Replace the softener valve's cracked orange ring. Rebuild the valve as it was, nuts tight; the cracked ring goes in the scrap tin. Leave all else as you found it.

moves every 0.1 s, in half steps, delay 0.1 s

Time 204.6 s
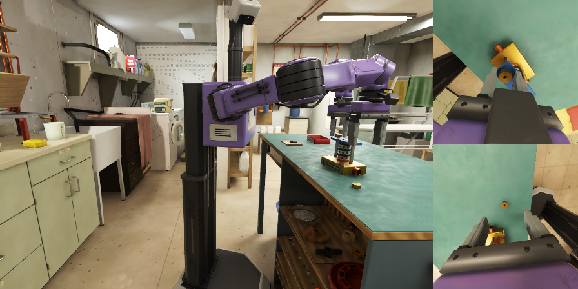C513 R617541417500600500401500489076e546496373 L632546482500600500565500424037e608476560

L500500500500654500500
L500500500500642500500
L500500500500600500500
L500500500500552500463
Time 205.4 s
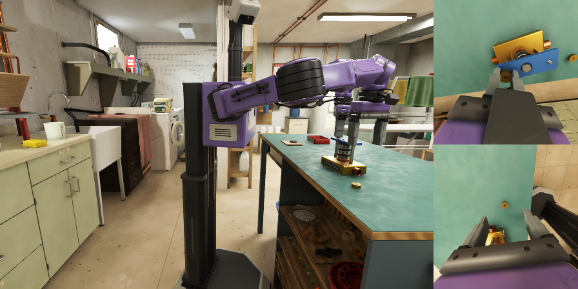C513 R617541417500600500401500489076e546496373 L632546481500600500464500407025e608477561

L499500502500362500500
L499500502500348500500e498494499
L500498500500346500500
L500498500500344500500
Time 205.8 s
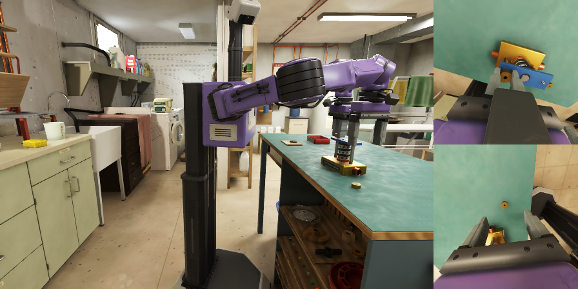C513 R617541417500600500401500489076e546496373 L632546482500600500530500405025e608477561

L498500499500344500500
L500500500500344500500
L500500500499344502500
L500500500499344502500
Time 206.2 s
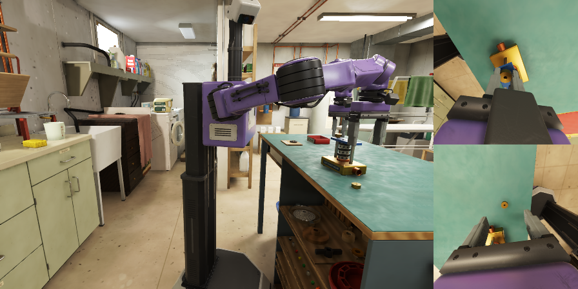C513 R617540417500600500401500489076e546496373 L632546482500600500593500464025e607476560

L500500500500342500500
L501498498500342500500
L501498498499344502500
L501498498500344500500
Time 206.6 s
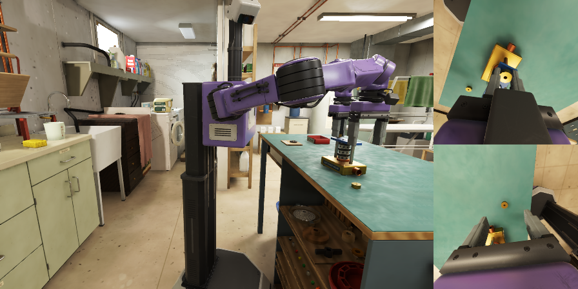C513 R617540417500600500401500489076e546496373 L632546482500600500586500550025e607476561

L501498498500344500500
L503500500500344500500
L503500500500344500500
L503500500500344500500
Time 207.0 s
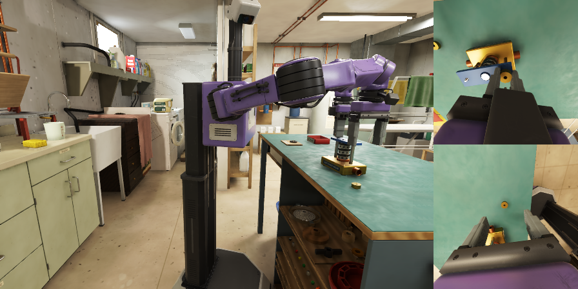C513 R617540417500600500401500489076e546496373 L632546482500600500515500599025e607476561

L502498501500344500500e497494500
L502498501500342500500
L502500501500342500500
L502500501500344500500
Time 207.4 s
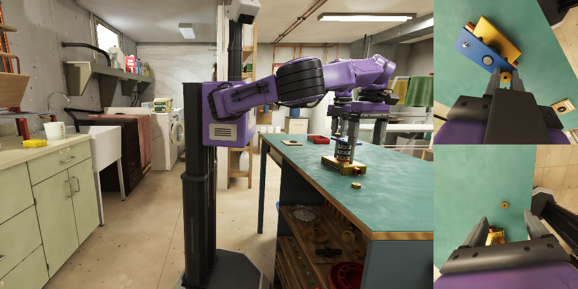C513 R617540417500600500401500489076e546495373 L632546481500600500432500574025e607476560

L502500501500348500500
L502500501500360500500
L502500501500400500500
L500500503500446500500
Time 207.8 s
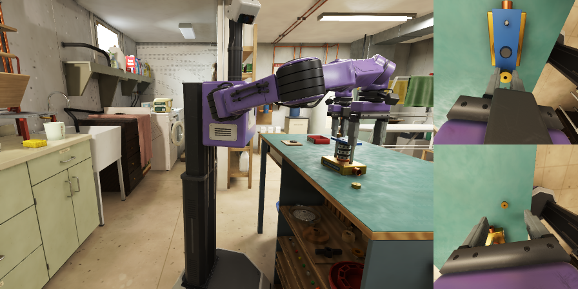C513 R617541417500600500401500489076e546496373 L632546481500600500400500495025e607475560

hold
hold
hold
hold
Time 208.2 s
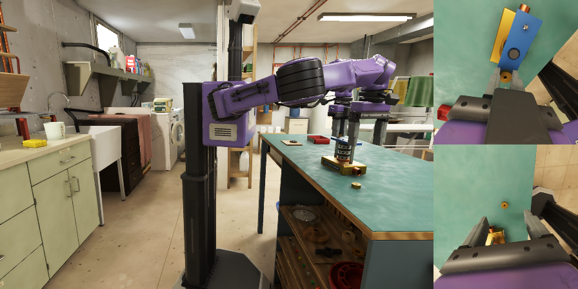C513 R617541417500600500401500489076e546496373 L632546481500600500404500472025e607475560

L500500503500506500512
L500500503500520500500
L499500502500562500500
L500498500500606500500
L498498499500638500500
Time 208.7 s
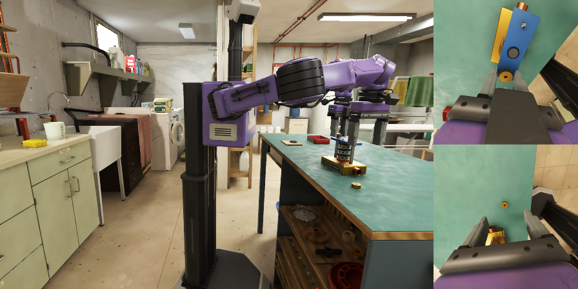C513 R617541417500600500401500489076e546496373 L632546482500600500401500483037e607475561

L501500498498652499500
L500500500498656499500
L500500500498656499500
L499500502500656500500
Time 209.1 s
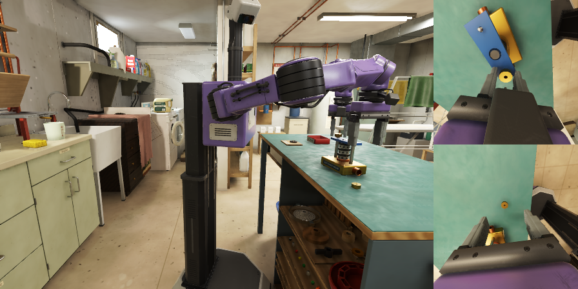C513 R617541417500600500401500489076e546496373 L632546482500600500420500560037e607476561

L500500500501656498500
L500500500501656498500
L500500500500656500500
L500500500500656500500
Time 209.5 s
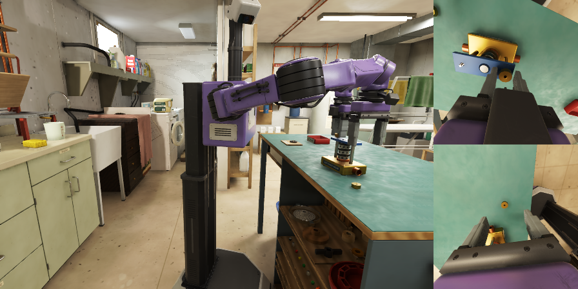C513 R617541417500600500401500489076e546496373 L632546482500600500497500600037e607476561

L500500500500656500500
L498500499498656499500
L498500499500656500500
L500500500500656500500
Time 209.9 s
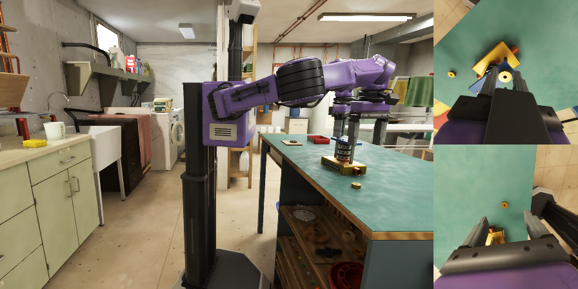C513 R617541417500600500401500489076e546496373 L632546482500600500576500565037e608476561

L500498500500656500500
L500500500500656500500
L499500502500656500500
L499500502500656500500
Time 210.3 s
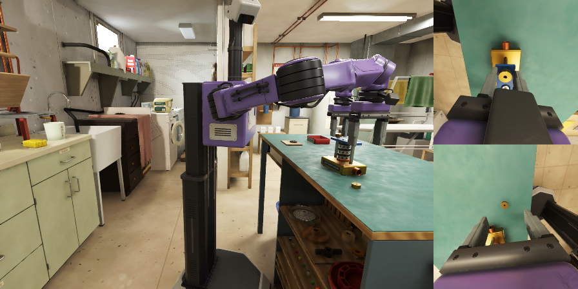C513 R617541417500600500401500489076e546496373 L632546481500600500598500481037e608476561

L500500500500656500500
L500498500500656500500
L500500500500656500500
L500500500500652500500
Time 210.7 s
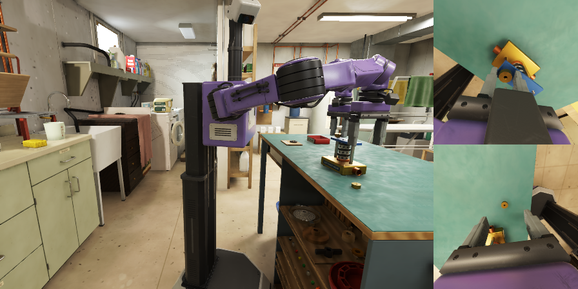C513 R617541417500600500401500489076e546496373 L632546482500600500546500411037e608476561

L500500500500642500500
L500500500500600500500
L500500500500554500463
L500500500500512500500
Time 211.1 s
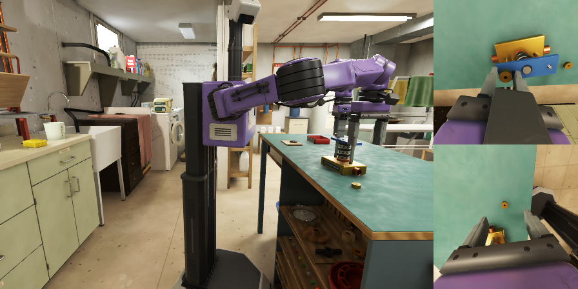C513 R617541417500600500401500489076e546496373 L632546482500600500468500405037e608476561

L499500502500484500500
L499498502500438500500
L499498502500394500500
L499498502500362500500
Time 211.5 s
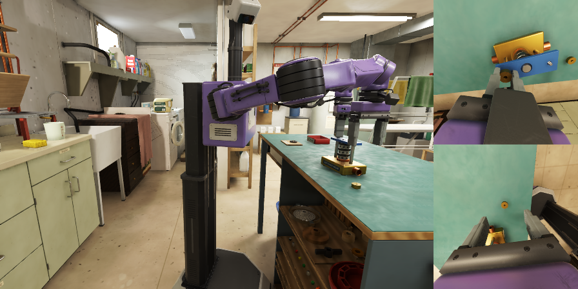C513 R617541417500600500401500489076e546496373 L632546481500600500471500404026e608476561

L499498502500348500500
L499498502500346500500
L499498502500344500500e496494499
L499498502500344500500
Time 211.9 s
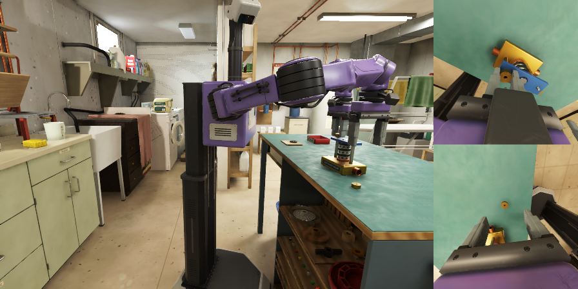C513 R617541417500600500401500489076e546496373 L632546482500600500550500414026e608476561

L499498502500344500500
L500498500500344500500
L500498500499344502500
L500498500499344502500
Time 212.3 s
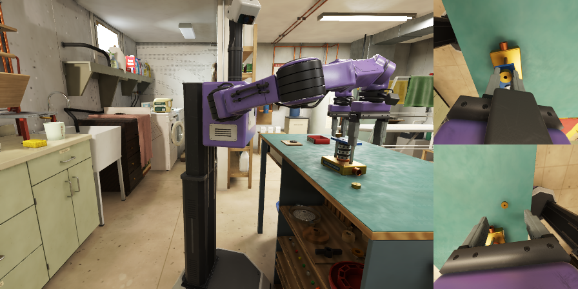C513 R617541417500600500401500489076e546496373 L632546482500600500599500485026e607476561

L500498500499342502500
L500498500500342500500
L500498500500344500500
L500498500500344500500
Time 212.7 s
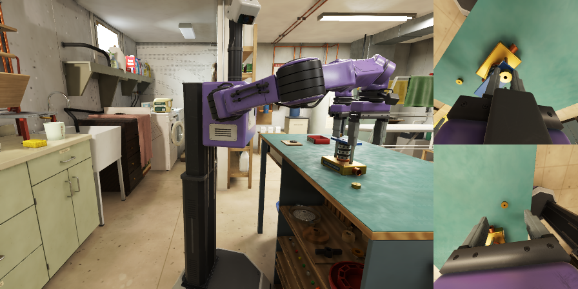C513 R617541417500600500401500489076e546496373 L632546482500600500573500568026e607476561

L502498501500344500500
L502498501500344500500
L502498501500344500500
L502498501500344500500
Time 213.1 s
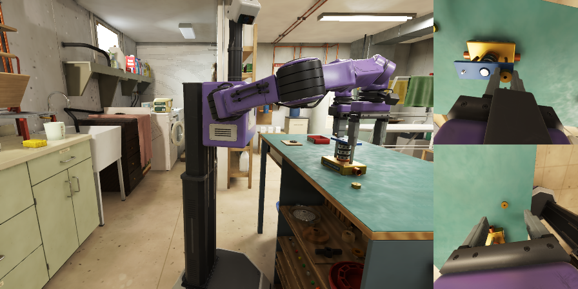C513 R617541417500600500401500489076e546496373 L632546482500600500493500600026e607476561

L502498501500344500500
L499500502499344502500
L499500502499344502500
L499500502499346502500e497494498
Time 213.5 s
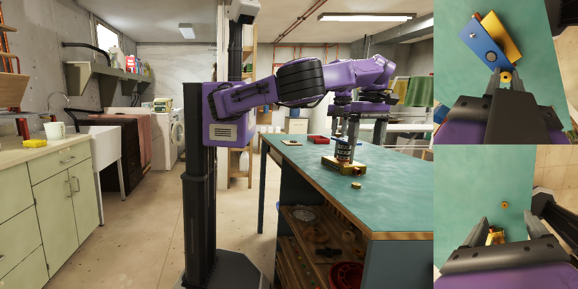C513 R617541417500600500401500489076e546496373 L632546482500600500418500557025e607476561

L499498502500358500500
L499500502500400500500
L499500502499446502500
hold
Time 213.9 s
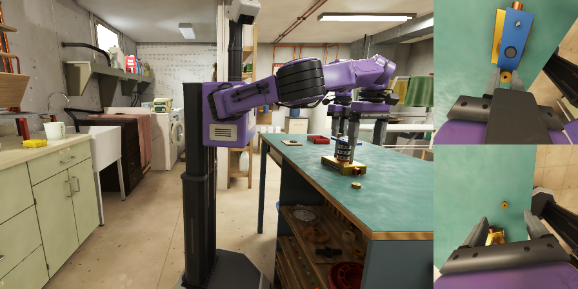C513 R617541417500600500401500489076e546496373 L632546482501600500402501480025e607475560

hold
hold
hold
L499500502500506500512
L499500502500520500500
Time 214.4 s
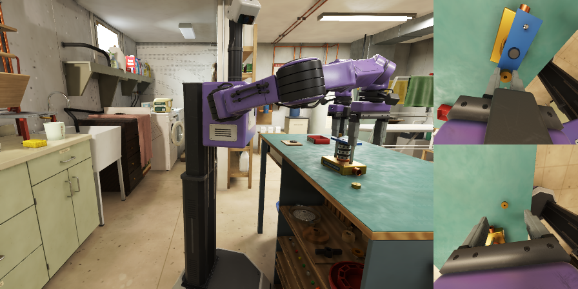C513 R617541417500600500401500489076e546496373 L632546482501600500404501472025e607475561

L500500500500562500500
L500498500500606500500
L500498500500638500500
L500500500500652500500
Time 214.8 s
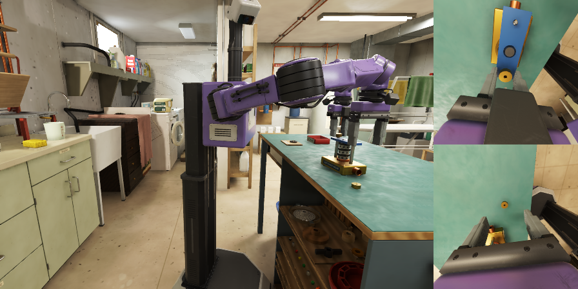C513 R617540417500600500401500489076e546496373 L632546482501600500400501491037e607475561

L500500500500654500500
L500500500500656500500
L500500500500656500500
L500500500500656500500
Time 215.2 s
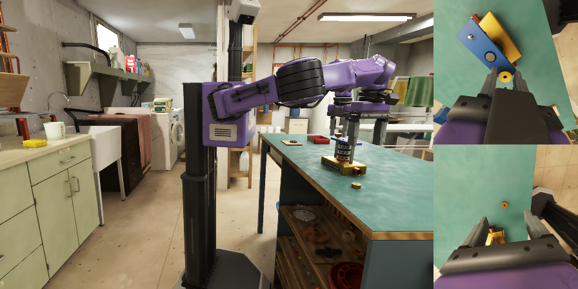C513 R617541417500600500401500489076e546496373 L632545482500600500435500576037e607475561

L500500500500656500500
L500500500498656499500
L500500500498656499500
L500500500498656499500
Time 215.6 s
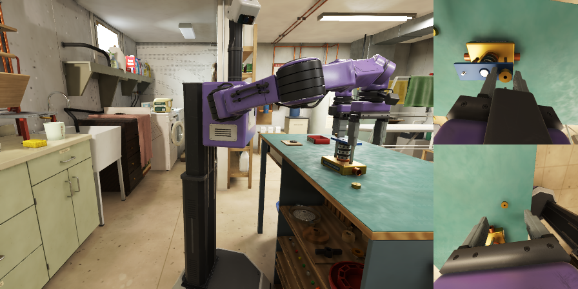C513 R617541417500600500401500489076e546496373 L632546482500600500519500598037e607476561

L500498500500656500500
L500498500500656500500
L500500500500656500500
L500500500498656499500
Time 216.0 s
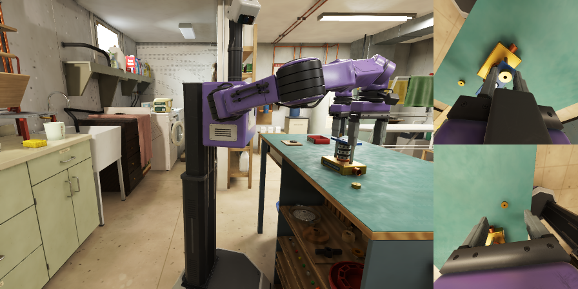C513 R617541417500600500401500489076e546496373 L632545482500600500589500546037e607476561

L499500502498656499500
L499500502498656499500
L499500502500656500500
L500500500501656498500
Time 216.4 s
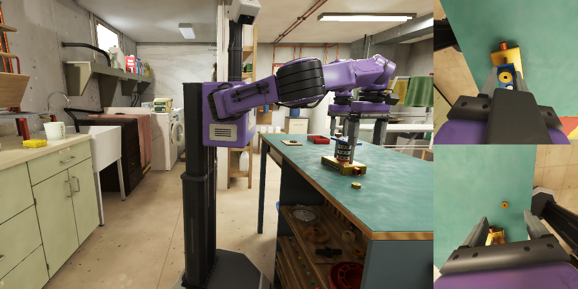C513 R617541417500600500401500489076e546496373 L632545482500600500592500460037e607476561

L500500500501656498500
L500500500500656500500
L500500500500654500500
L500500500500642500500
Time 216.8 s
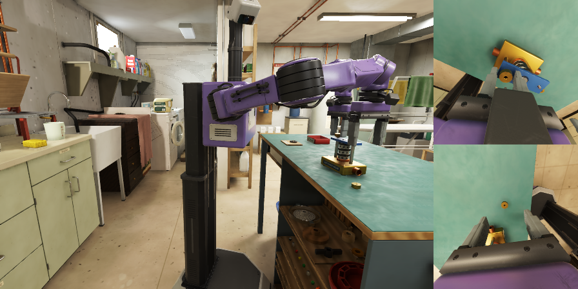C513 R617541417500600500401500489076e546496373 L632546482500600500526500403037e607476561

L500500500500600500500
L500500500500552500463
L500498500500512500500
L498498499500484500500
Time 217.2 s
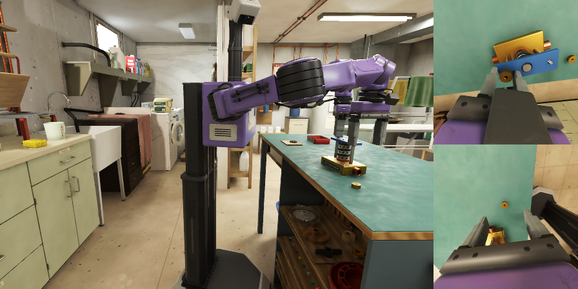C513 R617541417500600500401500489076e546496373 L632546482500600500463500407032e607476561

L500498500500440500500
L500498500500394500500
L500498500500362500500
L500498500500348500500
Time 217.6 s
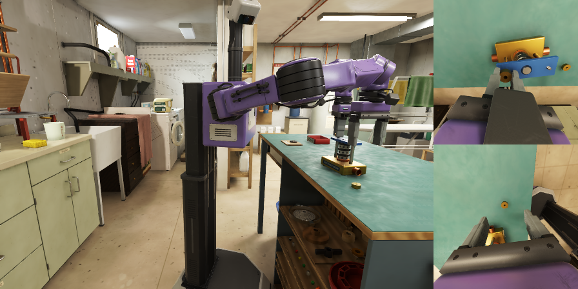C513 R617541417500600500401500489076e546496373 L632546482500600500488500401026e608476561

L500498500500344500500
L499498502500344500500e498494499
L499498502499344502500
L499498502499344502500
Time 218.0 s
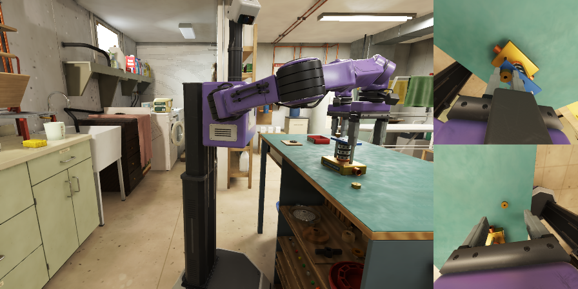C513 R617540417500600500401500489076e546496373 L632545482500600500568500427026e608476561

L499498502499344502500
L500498500502344501500
L500498500502344501500
L500500500502344501500
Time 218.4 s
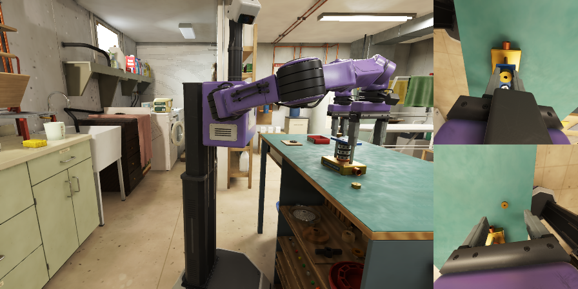C513 R617541417500600500401500489076e546496373 L632545482500600500600500507026e607476561

L500498500500344500500
L500498500500344500500
L500498500500342500500
L500498500500342500500e497494500
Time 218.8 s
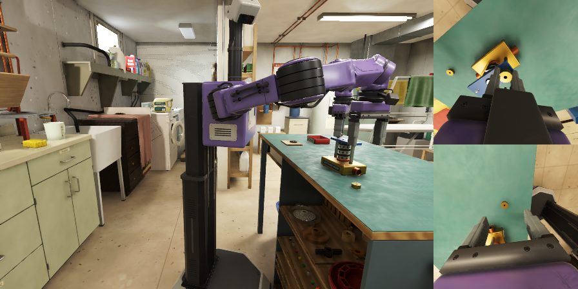C513 R617541417500600500401500489076e546496373 L632545482500600500557500582026e607476561

L500498500500344500500
L500498500500344500500
L500498500500344500500
L500498500500344500500
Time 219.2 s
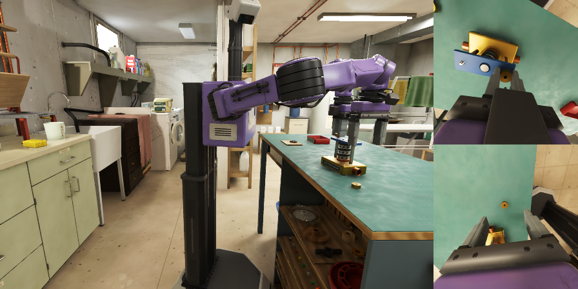C513 R617541417500600500401500489076e546495373 L632545482500600500471500596026e607475561

L500498500500344500500
L500498500500344500500
L500498500500348500500
L499498502500358500500
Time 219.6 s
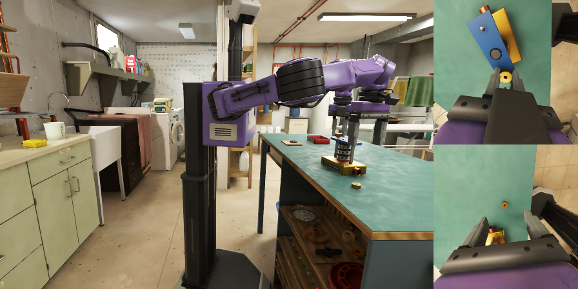C513 R617541417500600500401500489076e546495373 L632545482500600500407500537026e607475561

L499498502500400500500
L499500502500446500500
hold
hold
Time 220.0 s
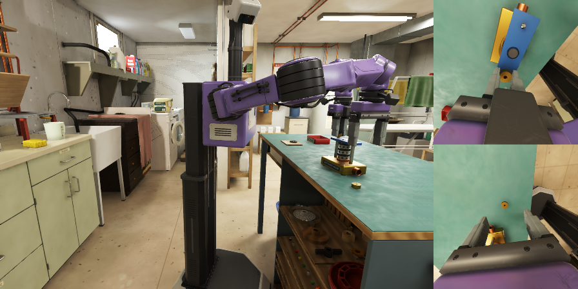C513 R617541417500600500401500489076e546495373 L632545482500600500403500474026e607475561

hold
hold
L500500500500506500511
L500500500500520500500
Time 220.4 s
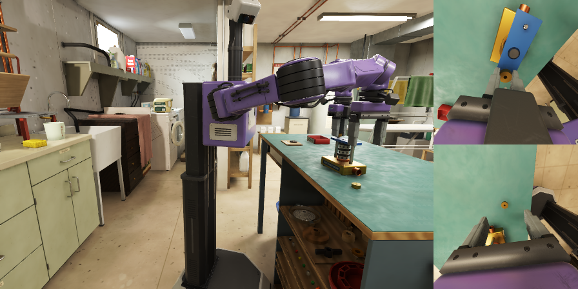C513 R617541417500600500401500489076e546495373 L632545482500600500404500472027e607475561

L500498500500562500500
L500498500500604500500
L500500500500638500500
L500500500500650500500
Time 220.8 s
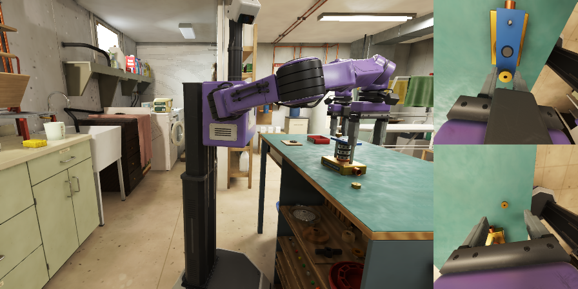C513 R617541417500600500401500489076e546495373 L632545482500600500400500510037e607475561

L500500500500656500500
L500500500498656499500
L500500500498656499500
L499500502498656499500
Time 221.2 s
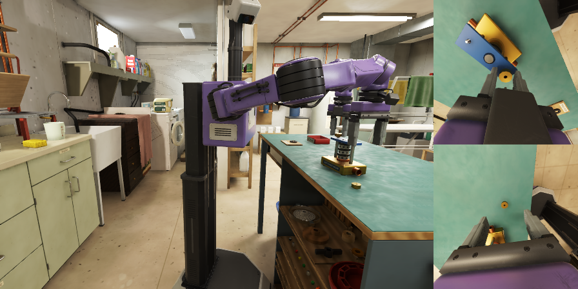C513 R617541417500600500401500489076e546495373 L632545482500600500445500583037e607476561

L499500502500656500500
L500500500500656500500
L500500500500656500500
L498500499498656499500
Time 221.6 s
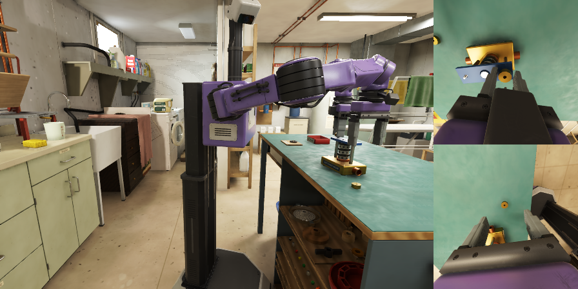C513 R617541417500600500401500489076e546495373 L632545482500600500530500595037e607476561

L498500499498656499500
L500498500498656499500
L500498500501656498500
L500500500501656498500
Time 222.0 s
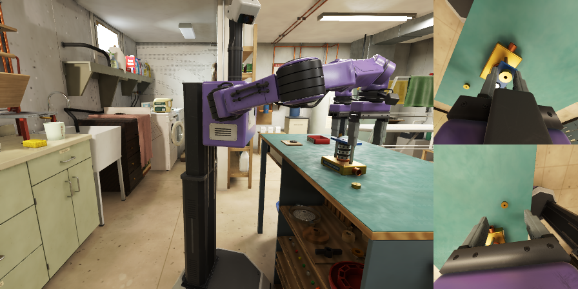C513 R617541417500600500401500489076e546495373 L632545482500600499593501536037e608476561

L500500500501656498500
L500500500500656500500
L499500502500656500500
L499500502500654500500
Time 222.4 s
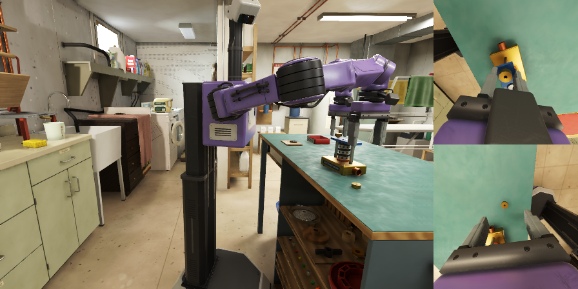C513 R617541417500600500401500489076e546495373 L632545481500600500586500450037e608476561

L500500500500638500500
L500500500500616500500
L500500500500576500500
L500500500500540500463
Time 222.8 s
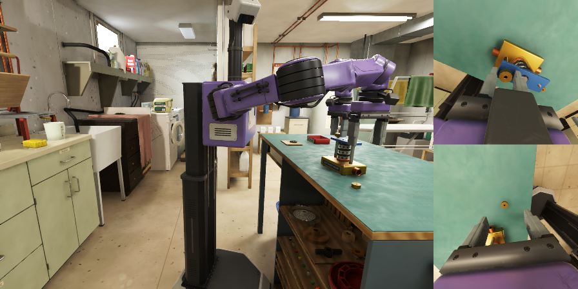C513 R617541417500600500401500489076e546495373 L632545482500600500527500404037e608476561

hold
hold
hold
L500498500500498500500
L500498500500492500500
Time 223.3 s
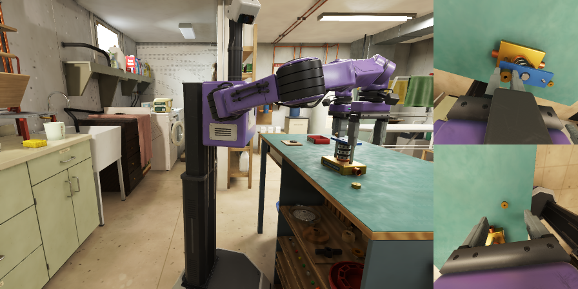C513 R617541417500600500401500489076e546495373 L632545482500600500517500401025e608476561

L500498500500480500500
L500498500500438500500
L500498500500396500500
L500498500500362500500
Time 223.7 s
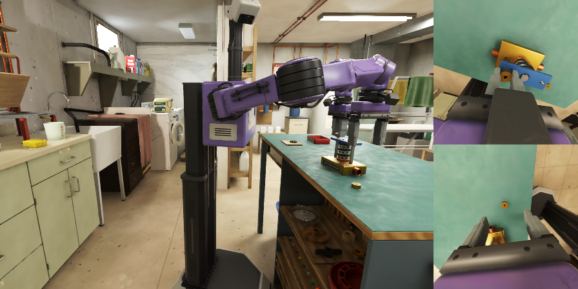C513 R617541417500600500401500489076e546495373 L632545482500600500528500404025e608476561

L500498500500350500500
L500498500499344502500e496494499
L500498500499344502500
L499498502499344502500
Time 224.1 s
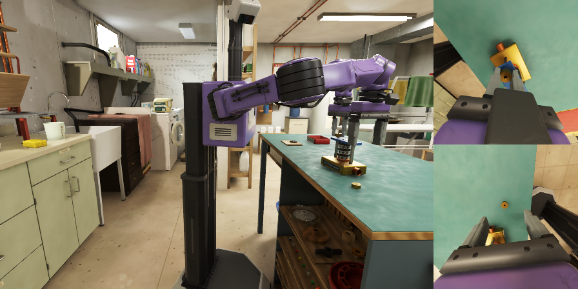C513 R617541417500600500401500489076e546496373 L632545481500600500589500455025e608476561

L499498502499344502500
L499498502499344502500
L499498502499344502500
L499498502499344502500
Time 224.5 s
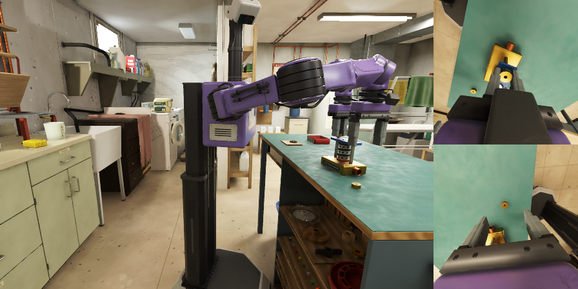C513 R617541417500600500401500489076e546496373 L632545481500600500591500541025e607475561

L499498502499344502500
L500498500499342502500
L500498500499342502500
L500498500499344502500
